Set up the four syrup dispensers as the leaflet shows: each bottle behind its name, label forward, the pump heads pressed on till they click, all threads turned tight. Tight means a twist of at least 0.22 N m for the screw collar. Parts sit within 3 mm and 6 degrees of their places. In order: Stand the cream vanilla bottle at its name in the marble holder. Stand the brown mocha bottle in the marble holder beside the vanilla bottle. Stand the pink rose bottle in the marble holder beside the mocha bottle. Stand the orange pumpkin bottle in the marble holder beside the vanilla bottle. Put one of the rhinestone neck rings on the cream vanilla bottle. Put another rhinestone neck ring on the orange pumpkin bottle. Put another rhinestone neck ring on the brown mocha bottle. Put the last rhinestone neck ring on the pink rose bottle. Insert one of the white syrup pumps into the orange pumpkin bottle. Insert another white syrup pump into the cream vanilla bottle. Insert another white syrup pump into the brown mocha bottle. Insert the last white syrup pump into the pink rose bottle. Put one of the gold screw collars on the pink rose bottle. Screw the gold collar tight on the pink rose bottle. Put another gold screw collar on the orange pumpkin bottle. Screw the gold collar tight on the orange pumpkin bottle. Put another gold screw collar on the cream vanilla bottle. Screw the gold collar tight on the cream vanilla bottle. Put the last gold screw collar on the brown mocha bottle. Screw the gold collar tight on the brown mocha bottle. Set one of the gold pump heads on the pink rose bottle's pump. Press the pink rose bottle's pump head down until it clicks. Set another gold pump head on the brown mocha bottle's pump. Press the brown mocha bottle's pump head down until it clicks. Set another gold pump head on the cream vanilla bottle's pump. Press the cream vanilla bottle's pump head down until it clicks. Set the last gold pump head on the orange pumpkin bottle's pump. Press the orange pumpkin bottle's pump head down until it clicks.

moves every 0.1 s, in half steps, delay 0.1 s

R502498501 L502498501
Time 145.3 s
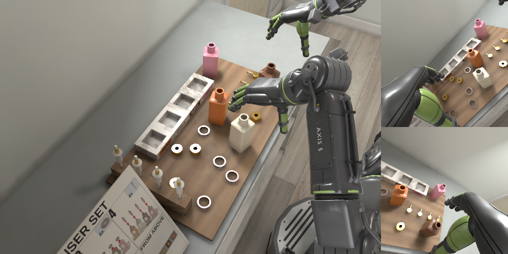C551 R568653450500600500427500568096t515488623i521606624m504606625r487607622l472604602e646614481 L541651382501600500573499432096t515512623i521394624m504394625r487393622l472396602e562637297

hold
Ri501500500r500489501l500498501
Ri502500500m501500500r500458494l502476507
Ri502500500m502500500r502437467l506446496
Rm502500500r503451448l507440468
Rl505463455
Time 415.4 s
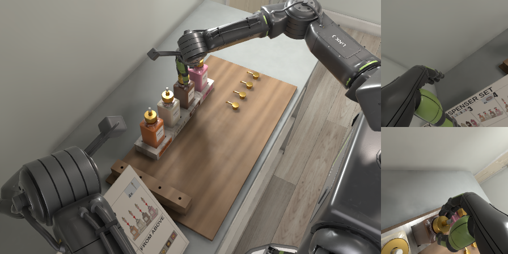C551 R495689456500600500487500599032t511523624i525570625m506571625r490543556l478542551e573632450 L447627313501600500586499449096t515512623i521394624m504394625r487393622l472396602e512597241

R503486500t503494500i499504500m500503500l500499504
R503464500t502498500r500499506l500499503
R503434500500506500500t501501500l500501504e500464492
R504408501500514500500r500499505l501499504
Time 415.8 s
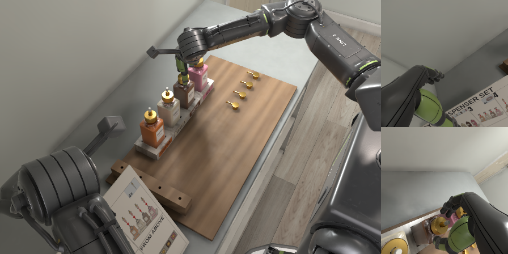C551 R494686456500600500487500599047t514516624i524577625m507578625r490541561l478540555e573631450 L447627313501600500586499449096t515512623i521394624m504394625r487393622l472396602e512597241

R521410509500528500500r500500502l501499504
R549438524500544500500r500500502
R569482538500548500500e526478508
R579526545500540500500e540490519
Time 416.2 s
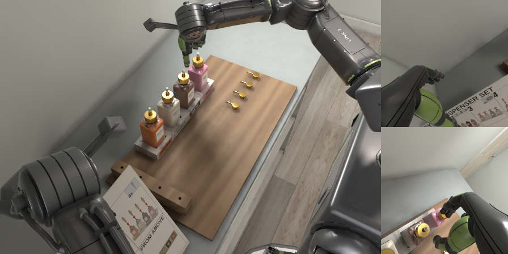C551 R499669458500600501508500600045t514517624i524577625m507577625r490540566l479539559e573623448 L447627312501600500586499449096t515512623i521394624m504394625r487393622l472396602e512597241

R580552546500534500500e546514527
R582560544500534500500e543514524
R580560543500534500500e543514521
R579558542500532500500e543524521
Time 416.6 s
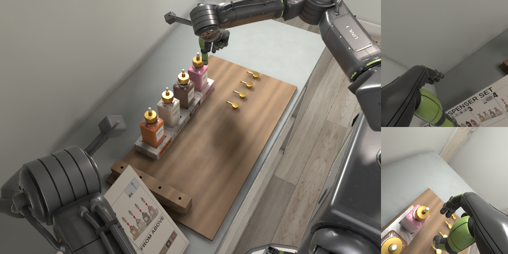C551 R516678468499600501536500593045t514517624i524577625m507577625r490540566l479539560e584623454 L447627313501600500586499449096t515512623i521394624m504394625r487393622l472396602e512597241

R579560542499532499500e542528520
R579560542499532499500e543532519
R579560542501532499500e543530516 L503498500
R579560542501532499500
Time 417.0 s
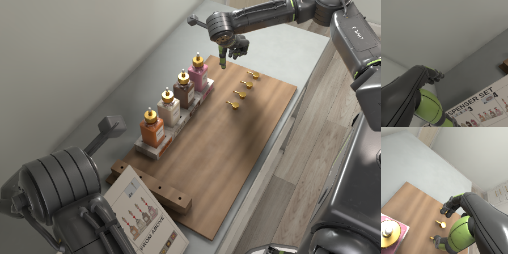C551 R534692477500600500558500581045t514517624i524577625m507577625r490540566l479539560e594629458 L447627313501600500586499449096t515512623i521394624m504394625r487393622l472396602e512597241

R579558542500532500500
R579558542500532500500
R572552538500528500500
R557542530500524500500
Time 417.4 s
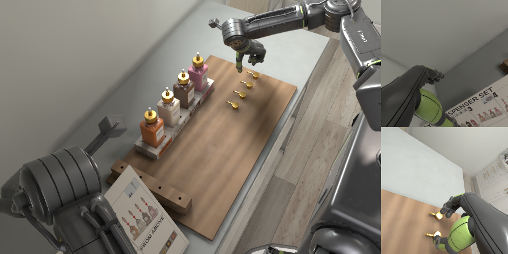C551 R551705487500600501576500564045t514517624i524577625m507577625r490540566l479539560e604636461 L447627313501600500586499449096t515512623i521394624m504394625r487393622l472396602e512597241

R540530522500518500500
R524516512500510500500
R511506503
hold
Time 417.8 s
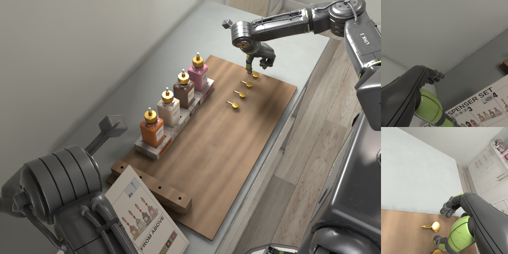C551 R560713492500600500585500553045t514517624i524577625m507577625r490540566l479539560e608639461 L447627313501600500586499449096t515512623i521394624m504394625r487393622l472396602e512597241

hold
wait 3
R499496499
hold
hold
